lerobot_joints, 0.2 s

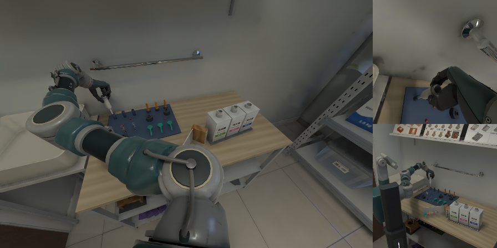R joints 89 14 83 43 -108 -64 41, 588 -634 164, 0 0 -100, -5 -100 0, 20, tips 15 28 124, 24 63 125, 6 64 125, -10 40 60, -21 39 54. Torso joints 602. Base. Head -84 45. Camera 63 -86 566, 7 -70 -71, -99 -10 0
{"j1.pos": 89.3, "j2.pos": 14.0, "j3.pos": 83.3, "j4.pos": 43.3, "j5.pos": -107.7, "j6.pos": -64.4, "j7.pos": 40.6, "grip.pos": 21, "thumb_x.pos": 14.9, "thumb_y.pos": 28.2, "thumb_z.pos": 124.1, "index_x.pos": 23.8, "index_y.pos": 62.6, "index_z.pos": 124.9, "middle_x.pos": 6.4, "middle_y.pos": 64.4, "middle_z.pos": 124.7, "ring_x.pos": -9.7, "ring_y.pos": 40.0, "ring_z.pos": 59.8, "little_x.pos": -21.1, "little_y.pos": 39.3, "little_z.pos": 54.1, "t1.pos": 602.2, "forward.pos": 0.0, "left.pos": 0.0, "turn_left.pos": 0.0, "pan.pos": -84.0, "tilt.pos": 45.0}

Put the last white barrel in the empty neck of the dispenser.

{"j1.pos": 92.6, "j2.pos": 14.2, "j3.pos": 83.6, "j4.pos": 42.9, "j5.pos": -110.3, "j6.pos": -66.0, "j7.pos": 39.8, "grip.pos": 6, "thumb_x.pos": 15.3, "thumb_y.pos": 36.8, "thumb_z.pos": 122.1, "index_x.pos": 23.0, "index_y.pos": 58.5, "index_z.pos": 124.0, "middle_x.pos": 6.2, "middle_y.pos": 60.2, "middle_z.pos": 123.5, "ring_x.pos": -9.8, "ring_y.pos": 40.2, "ring_z.pos": 58.5, "little_x.pos": -20.9, "little_y.pos": 40.0, "little_z.pos": 52.9, "t1.pos": 601.8, "forward.pos": 0.1, "left.pos": 0.0, "turn_left.pos": 0.0, "pan.pos": -84.0, "tilt.pos": 45.0}
